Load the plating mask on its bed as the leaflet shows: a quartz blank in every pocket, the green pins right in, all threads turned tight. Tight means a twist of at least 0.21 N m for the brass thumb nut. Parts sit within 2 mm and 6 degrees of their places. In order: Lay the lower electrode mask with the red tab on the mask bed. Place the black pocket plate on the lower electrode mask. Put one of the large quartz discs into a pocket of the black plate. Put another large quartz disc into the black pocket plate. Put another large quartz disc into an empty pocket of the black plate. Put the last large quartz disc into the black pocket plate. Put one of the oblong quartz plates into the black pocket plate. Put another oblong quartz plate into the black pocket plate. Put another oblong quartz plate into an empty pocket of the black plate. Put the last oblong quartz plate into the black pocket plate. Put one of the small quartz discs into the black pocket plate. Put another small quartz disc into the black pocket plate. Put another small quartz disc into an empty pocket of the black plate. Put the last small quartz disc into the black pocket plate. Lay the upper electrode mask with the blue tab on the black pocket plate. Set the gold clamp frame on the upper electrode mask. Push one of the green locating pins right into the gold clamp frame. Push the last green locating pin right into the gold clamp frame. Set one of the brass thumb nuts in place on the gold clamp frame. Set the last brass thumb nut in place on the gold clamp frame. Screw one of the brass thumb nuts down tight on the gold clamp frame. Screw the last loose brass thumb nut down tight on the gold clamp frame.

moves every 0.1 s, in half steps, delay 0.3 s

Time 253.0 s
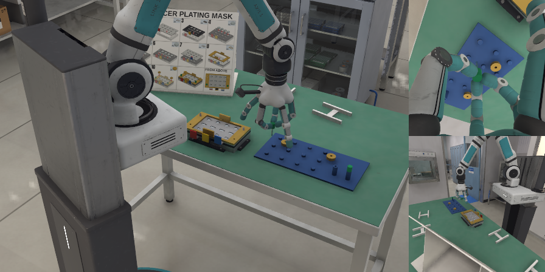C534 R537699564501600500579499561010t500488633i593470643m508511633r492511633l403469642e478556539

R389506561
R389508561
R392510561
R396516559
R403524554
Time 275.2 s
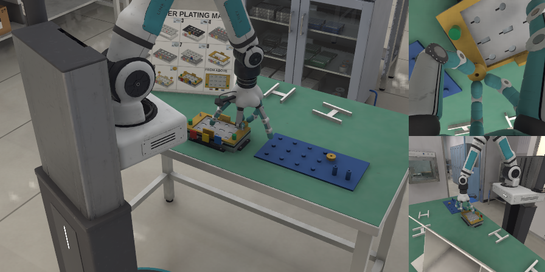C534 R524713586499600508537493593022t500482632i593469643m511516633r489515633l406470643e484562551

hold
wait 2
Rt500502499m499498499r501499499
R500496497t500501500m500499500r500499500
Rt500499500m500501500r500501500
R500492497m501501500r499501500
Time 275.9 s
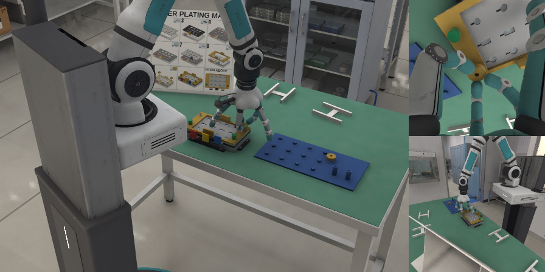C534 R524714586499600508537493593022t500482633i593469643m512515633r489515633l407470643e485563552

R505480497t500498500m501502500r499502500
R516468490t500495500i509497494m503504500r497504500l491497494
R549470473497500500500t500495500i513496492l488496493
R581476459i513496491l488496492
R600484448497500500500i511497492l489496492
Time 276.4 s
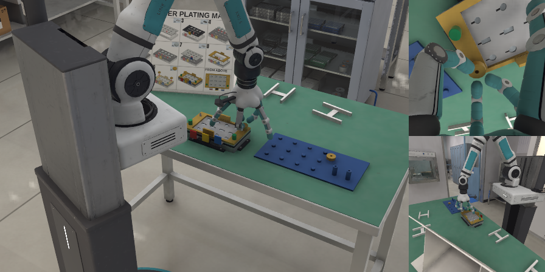C534 R525711585499600508537493593025t500480633i594469643m512517633r488516633l407470643e483561550

R610490443496500499500i507498494l492497493
R611498442i505498496l494498495
R611502442494500498500
R610506443i502499498l498499498
R609512445495500496500
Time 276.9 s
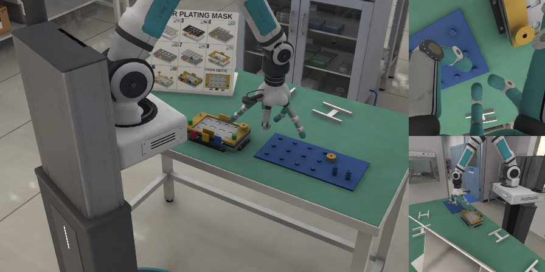C534 R549707573498600505537496593033t500476633i611464631m515520633r486519633l390464631e494565544

R606524445
R598532449497502497500
R569540464496502499500
R539540481
R514524493
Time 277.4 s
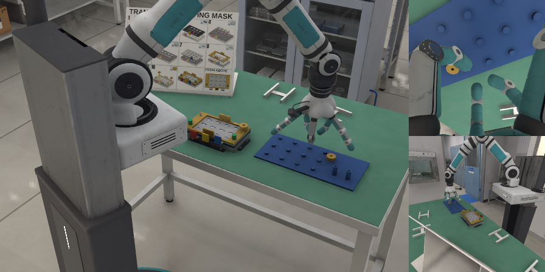C534 R579711558499600502537499593033t500476633i613463629m515520633r486519633l388463629e510579539

hold
hold
hold
hold
hold
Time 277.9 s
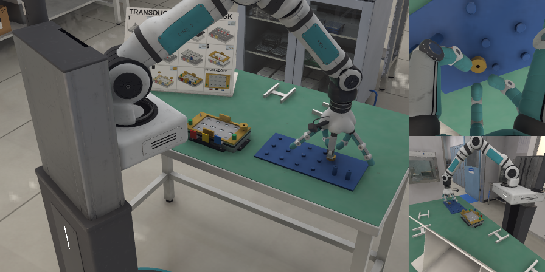C534 R587718554500600500538500593033t500475633i613463629m515520633r486519633l387463629e515584538

R499512502
R499524502
R500526500
R500518500
R498510499
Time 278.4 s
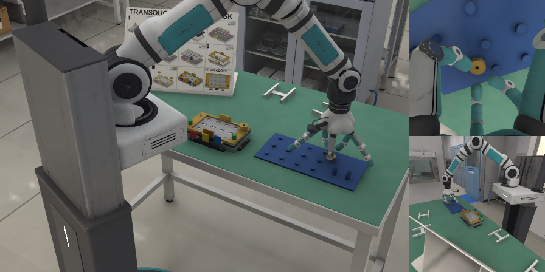C534 R587721554500600500538500593033t500475633i613463629m515520633r486519633l387463629e516586539

hold
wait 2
Rt500504500m498497500r502497500
Rt500505500m497496500r503496500
Rt500505500m497496500r503496500
Rt500505500m497496500r503496500
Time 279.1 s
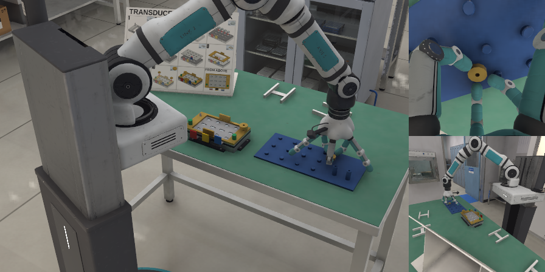C534 R587723554500600500538500593033t500476633i613463629m515520633r486519633l387463629e517588539

Rt500505500m497496500r503496500
Rt500501499m499499499r501499499
Rt500502497i499501501m498498497r502498497l502501502
Rt500503496i496502504m497497496r502497496l504502504
Ri494502506l506502505
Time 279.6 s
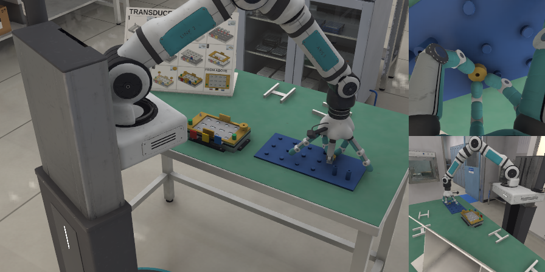C534 R587723554500600500538500593022t500481634i613463629m512516634r489515634l387463629e517588539

Rt500504498i494502505r502497498l506502505
Ri494502505m498497498l506502505
Ri494502505l506502505
Ri494502504l506502504
R497492500i497501502l506502504
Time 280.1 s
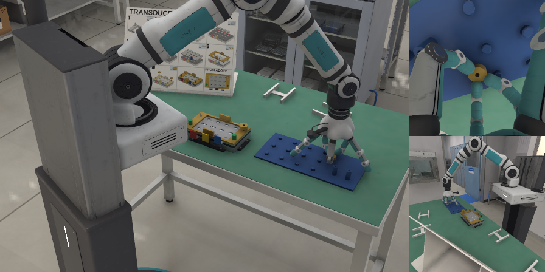C534 R587723554500600500538500593022t500481632i606466635m511515632r489515632l393465634e517588539

R497482500l506502504
R493468502i497501502l506502504
R484454507t500503498i497501502m498498499
R459448521l502501501
R428450539i499500500l500500499
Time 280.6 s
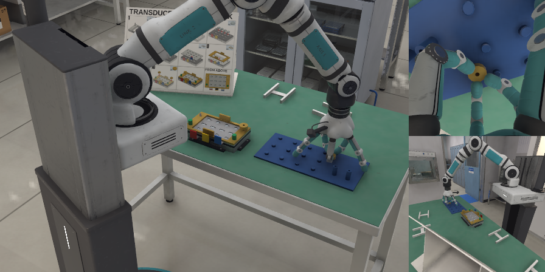C534 R587721554500600500538500593021t500481633i601467639m511515633r489515633l402468641e516585539

R406458550
R397468555t500504497i499500500m498497498l499500500
R396476556i497501502l500500501
R396482556l501500501
R396486556i497501502l502501501
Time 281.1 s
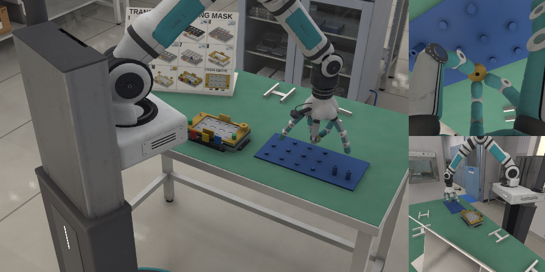C534 R570709564500600500538500593021t500481633i597468641m511515633r489515633l405469642e501571543

R394490558
R393492556
R394492555
R396494556
R396498556
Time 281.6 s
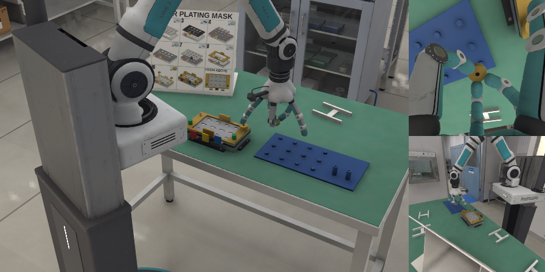C534 R542705580501600500538500593021t500481633i594469643m512515633r489515633l406470643e485562549

R396500556
R394500558
R396502556
R398506553
R416510544
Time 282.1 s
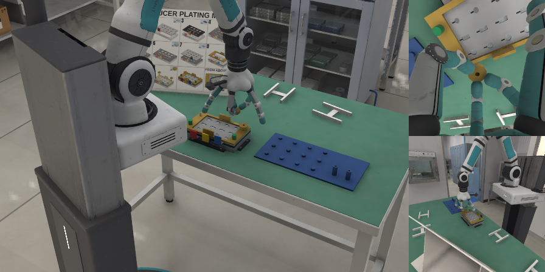C534 R513705596501600499538500593021t500481633i594469643m512515633r489515633l406470643e472558554

R443516531
R472514515
R491506505
hold
R500498497
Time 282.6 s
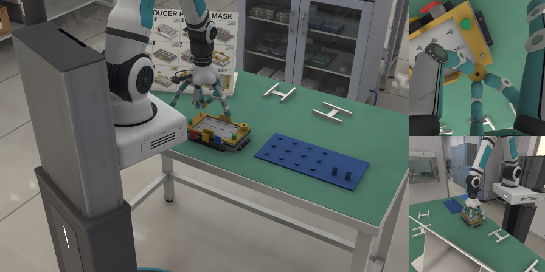C534 R491708608501600499538500593021t500481633i594469643m512515633r489515633l406470643e465559561

hold
hold
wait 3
R503510497501500511500
R504520495502500523500
R504520495500500518500
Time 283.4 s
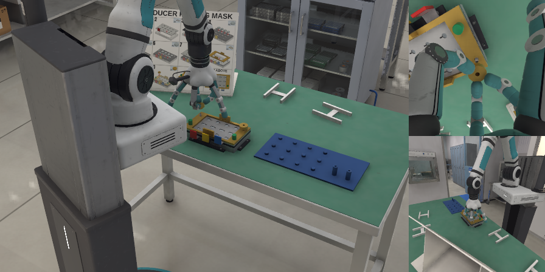C534 R490708608500600500538500593021t500481633i594469643m512515633r489515633l406470643e465559561

R501514498
R498508499m497498498
R497506497
R500506497
R500504497
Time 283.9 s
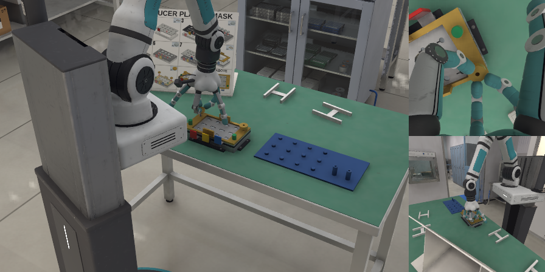C534 R491713608488599500538505593021t500481633i594469643m512515633r489515633l406470643e471562565

hold
R500500497
hold
hold
R500496497t500503498r501498499
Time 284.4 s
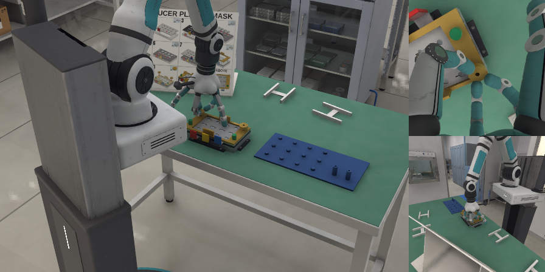C534 R490714608489599500538504593021t500482633i594469643m511515633r489515633l406470643e471563566

Rt500501500m499499500r500499500
R501494498t500499500m501500500r500501500
R501492498m501501500
R500478497t500498500r499501500
R500464497t500497500i505498497m502503500r498502500l495498497
R500460497t500495500i512496492m503504500r497504500l488496493
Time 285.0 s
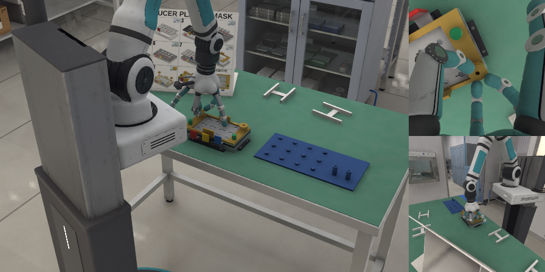C534 R491714608489599500538504593022t500481633i594469643m512515633r489515633l406470643e471563565

R500464497i513496491r497504500l486495490
R500478497i511496491m501502500l489496491
Ri508497493l496498496
Ri506498495
Rl496499497
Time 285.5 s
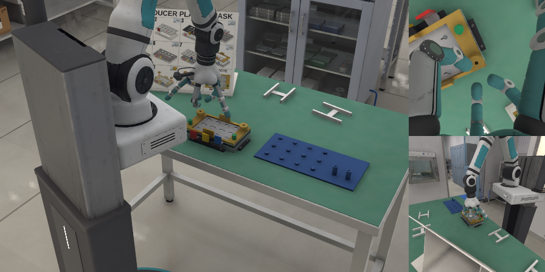C534 R491705608489599500538504593032t500476633i606465635m515519633r486519633l394466635e467559559

Rl492498493
Rt500492506i496501503m505507506r495506506l496499496
Rt500476514i488504510m516523515r484522516l507502505
Rt500451516i480507514m529540516r471540516l518506512
Rt500448508i478507513m529541508r471541508l520506511
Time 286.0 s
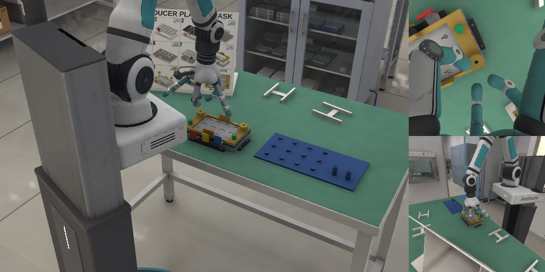C534 R491705608489599500538504593036t500474634i611463630m515521634r485521634l391465633e467559559

Rt500463500i483506509m523532499r476533499l513504506
Rt500480496i491503504m513517496r487518496
Rm506508497
hold
R500496497501498498500t500505499i498501500m500500499r501499499l501501499
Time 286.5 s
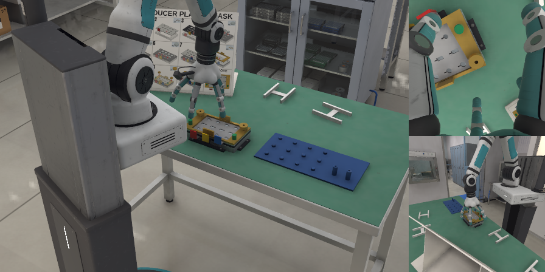C534 R491705608489599500538504593158t500414648i587472646m551570648r449571648l415472647e467559559

R498486499501486498500t500510500i495502500m497496500r503496500l505502500
R498476499500470500500t500512500i492503500m495494500r505493500l508503500
R500478497501456498500t500510500i491503500m494492500r505492500l509503500
R500488497501448498500t500507500i490503500m494492500r506492500l510503500
R500492497500446497500t500505500i490503500m494491500r506492500l510503500
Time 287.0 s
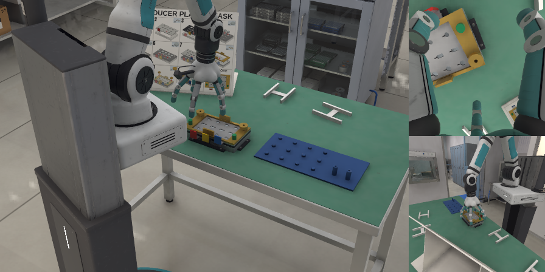C534 R490703608489599499527504596150t500420647i580474647m550568647r450568647l420474647e466558558

R498494499500444497500t500503500i490503500m494491500r506492500l510503500
R498494499501444498500t500504500i490503500m494491500r506491500l510503500
R500496497501444498500t500505500i490503500m494491500r506491500l510503500
R500496497501444498500t500507500i489503500m493491500r507491500l510503500
R498496499501446498500t500508500i489504500m493491500r507491500l510503500
